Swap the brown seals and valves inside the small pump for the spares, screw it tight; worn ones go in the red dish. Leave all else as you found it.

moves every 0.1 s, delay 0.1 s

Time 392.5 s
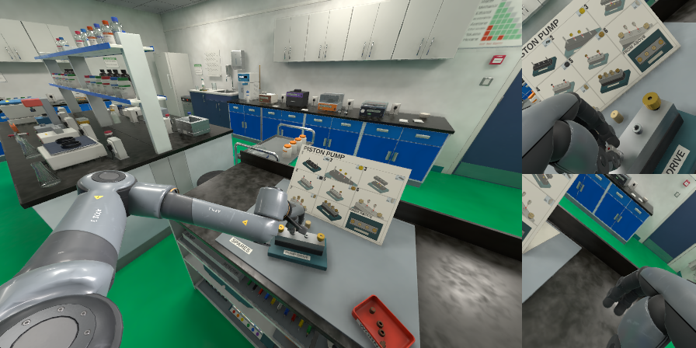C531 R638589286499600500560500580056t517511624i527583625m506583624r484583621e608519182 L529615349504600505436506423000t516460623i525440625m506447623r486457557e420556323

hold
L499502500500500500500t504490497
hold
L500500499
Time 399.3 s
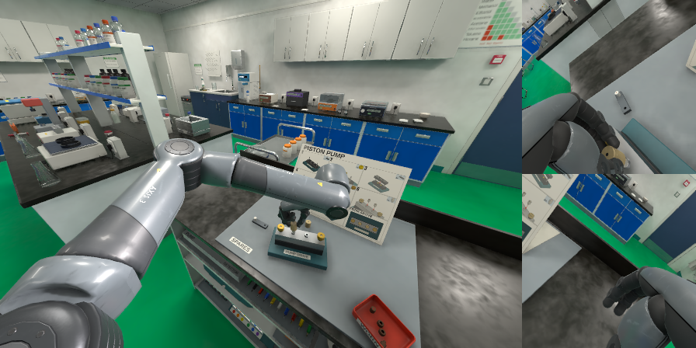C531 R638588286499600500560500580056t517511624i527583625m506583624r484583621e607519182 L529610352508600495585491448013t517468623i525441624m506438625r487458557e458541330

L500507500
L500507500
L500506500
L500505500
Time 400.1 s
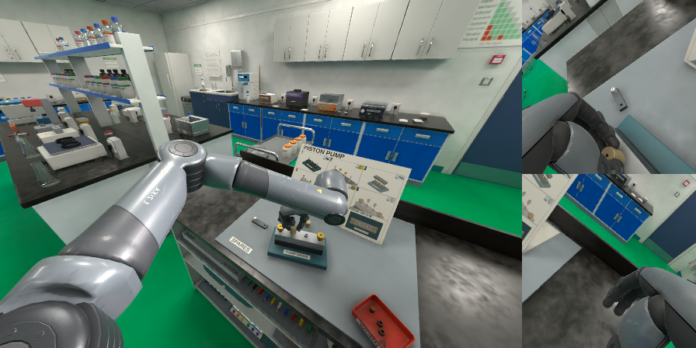C531 R638588286499600500560500580056t517511624i527583625m506583624r484583621e607519182 L529614352508600495585491447013t517469623i524442624m506439624r487458557e459542331

L499503500500512500500
L500503500500527500500
L500502500500541500500
L500502500500551500500e467492498
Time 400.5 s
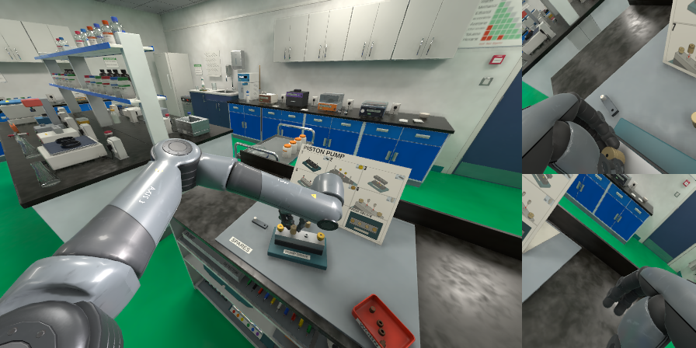C531 R638588286499600500560500580056t517511624i527583625m506583624r484583621e607519182 L529614352506600493567491427012t517470623i524442624m506439624r487458557e456542331

L500502500501556499500
L500501499501558499500t500483494i500506498r500499499e458494493
L500501499500558500500
L501500499500557500500e464496490
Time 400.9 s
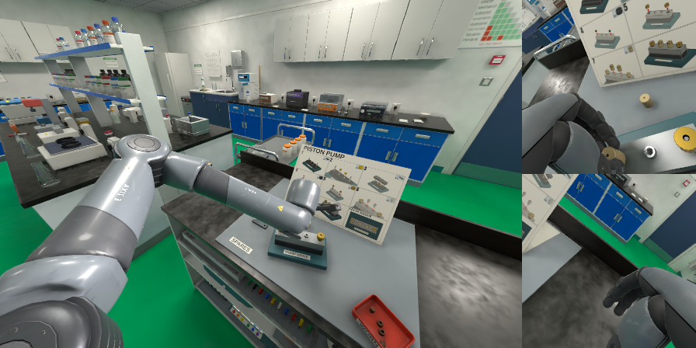C531 R638588286499600500560500580056t517511624i527583625m506583624r484583621e607519182 L530614351499600491491491401013t518470623i524442624m506439624r486457556e440539329

L500500498500556499500
L500499498501555499500e477492490
L501499499501548499500e490487493
L501498500501542499500
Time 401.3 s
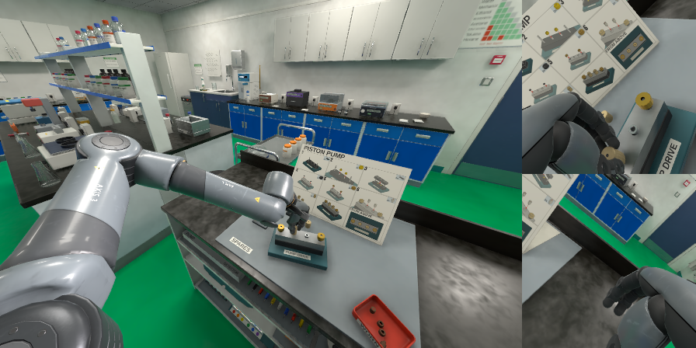C531 R638588286499600500560500580056t517511624i527583625m506583624r484583621e608519182 L530614350492600495421491439013t517470623i524442624m506439624r486457556e428537325

L501498501500538499500
L501498501500537499500
L501498501501537499500e505512505
L501499501501538499500e504529508
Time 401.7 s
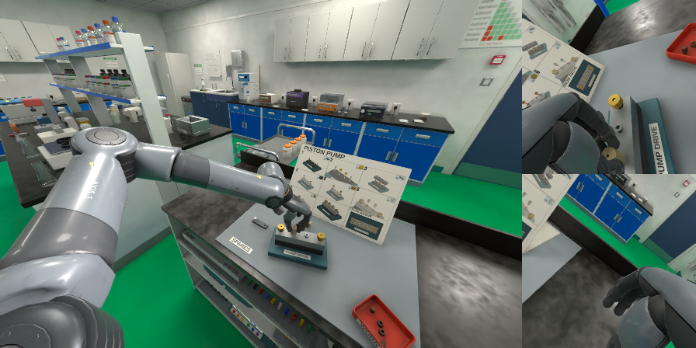C531 R638588286499600500560500580056t517511624i527583625m506583624r484583621e607519182 L530615350491600499401491492013t518470623i524442624m506440624r486457556e428534324

R501500500 L500499501500543500500e510535510
L500499502500550500500
L499500502500554500500
L499500502500557500500
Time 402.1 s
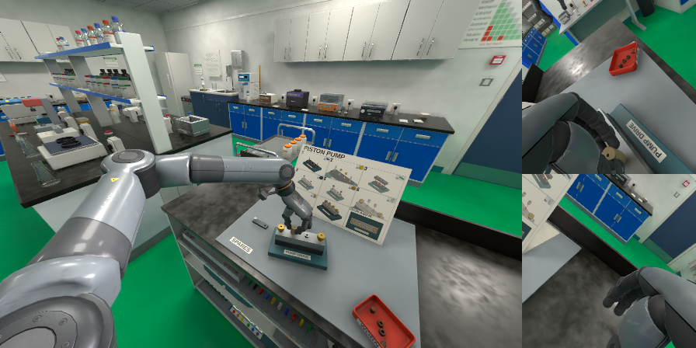C531 R639588286500600500560500580056t517511624i527583625m506583624r484583621e607519182 L529615350493600505418491557013t518470623i525442624m506439624r486457556e433546328

R500501501 L498500502500557500500e544510508
L498500502501558500500t499483495e546503506
L499500502501557500500e544498502
L499500502501557500500
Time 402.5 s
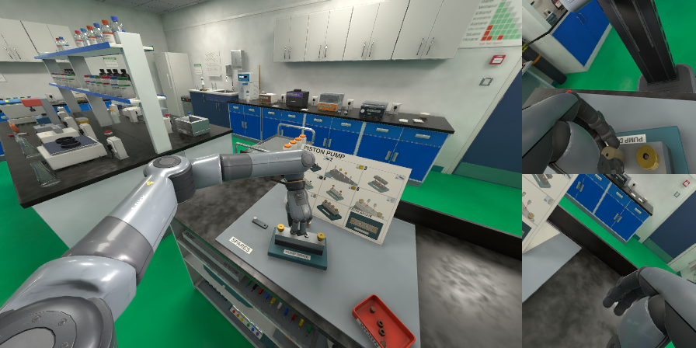C531 R638588286499600500560500580056t517511624i527583625m506583624r484583621e607519182 L528614351500600509490491599013t517469623i525442624m506439624r486457556e450551331

L500501502501557500500
L500501502501557501500t499485495i500506498e528490496
L501500501501549501500t500493498i500503499m500504498
L501500501501538501500t501500500i500499500m500499500e511493498
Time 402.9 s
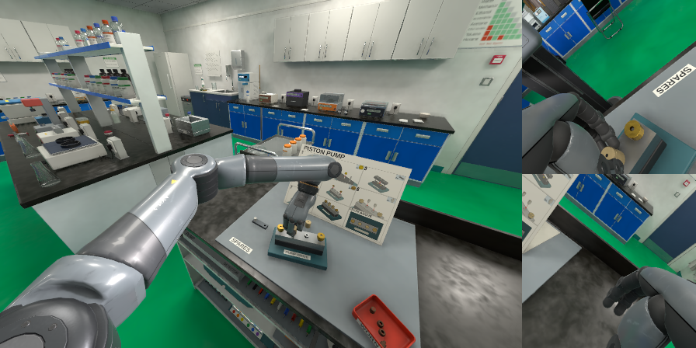C531 R638588286499600500560500580056t517511624i527583625m506583624r484583621e607519182 L528614352507600506567491574013t516469623i525442624m506438624r486457556e464550330

L501500500501523500500t500501500i500499500m500499500
L500500500500509500500t500501500i500498500m500498500
L500501500500502500500t499502500i500498500m500498500
Lt499503500i500496500m500496500
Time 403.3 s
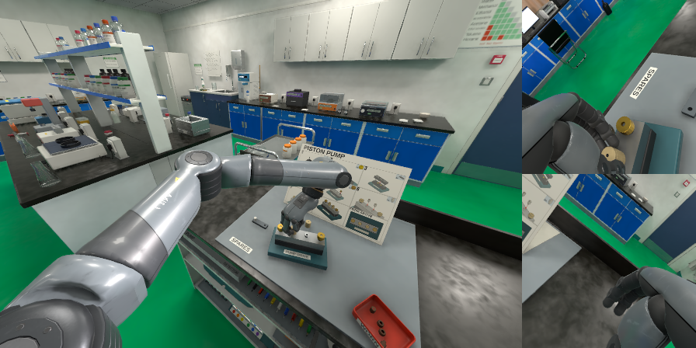C531 R638588286499600500560500580056t517511624i527583625m506583624r484583621e607519182 L528614352508600504585491552017t518471623i525440624m506436624r486457556e467548330

Lt499504500i501494500m500496500r500502504
Lt500502500r500503506
L499499500500496500500i500496500r500502507
L499499499500483500500r500501506
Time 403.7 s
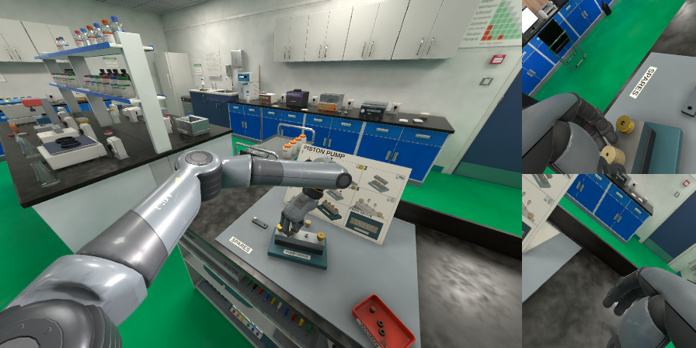C531 R638588286499600500560500580056t517511624i527583625m506583624r484583621e607519182 L528614352508600504585491552025t517475623i525434624m506433624r487459559e467548330

L500499498500468500500r500500504e495500501
L500498498499455500500r500500503
L501496499499447500500e482497502
L500496499499444500500e472496502
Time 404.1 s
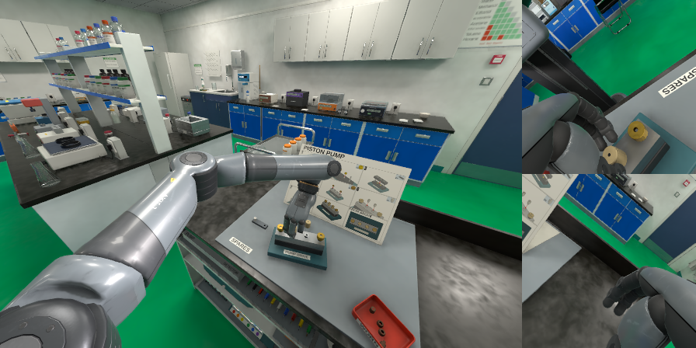C531 R638588286499600500560500580056t517511624i527583625m506583624r484583621e607519182 L528614351504600508546491588026t517475623i525432624m506432624r487460566e464548330

L501496499499444499500e464495501
L502498499499444499500e462494500
L502498499499443500500
L502498500499443499500e459486494
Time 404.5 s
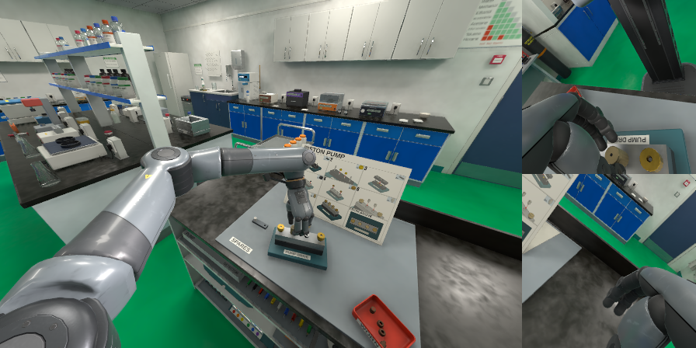C531 R638588286499600500560500580056t517511624i527583625m506583624r484583621e607519182 L529613350496600508463491593026t517475623i525432624m506432624r487460567e450546331

L503499500500445499500
L503498500500447499500
R500500500 L502499499500450499500
L502498500500456498500e484475489
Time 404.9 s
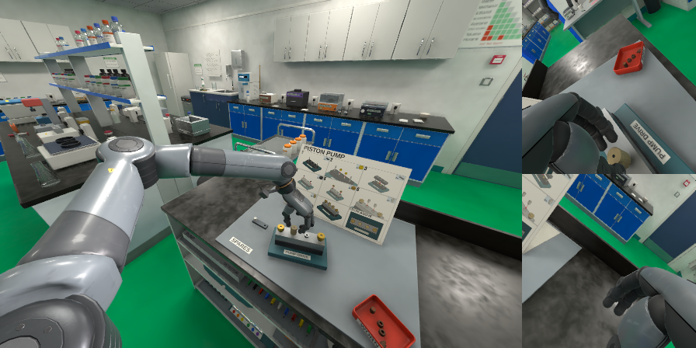C531 R638588286499600500560500580056t517511624i527583625m506583624r484583621e607519182 L530613350491600503407490536026t517475623i525432624m506432624r487460567e435539327

L502499500500462498500e494471490
L501499500500465499500
L501500499499466500500e496490495
L500501498499466500500e491511500
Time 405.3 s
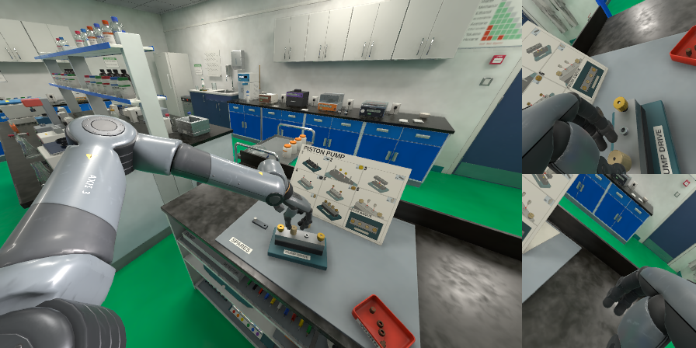C531 R638588286499600500560500580056t517511624i527583625m506583624r484583621e607519182 L530613350491600498403491478026t517475623i525432624m506432624r487460567e430529323

L499502500499465500500e489526504
L498502502500459500500e495529506
L498501502500450500500
L499500501500445500500
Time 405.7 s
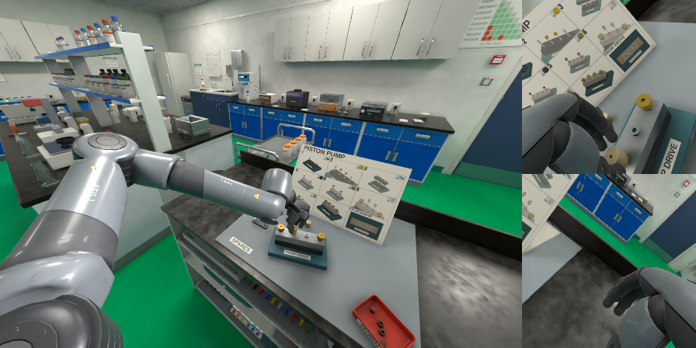C531 R638588286499600500560500580056t517511624i527583625m506583624r484583621e608519182 L530613350494600493432491428026t517475623i525432624m506432624r487460567e427536324

L500500501500444500500
L499502502499444501500e538501510
L498504502499444501500i500499500
L498503501500444501500t500496500i500503500m500504500
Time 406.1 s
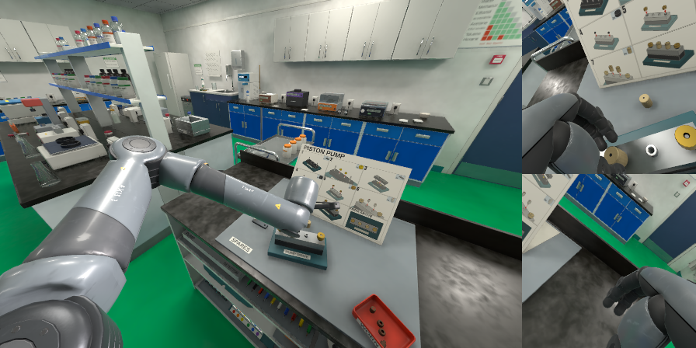C531 R638588286499600500560500580056t517511624i527583625m506583624r484583621e607518182 L530613351502600491509491401026t517475623i525432624m506432624r487460567e438539329

L498503500499444501500e540508505
L499503499499451501500t500496500m500504500
L499502499499461501500t500501500i500503500m500505500
L499501499499475501500
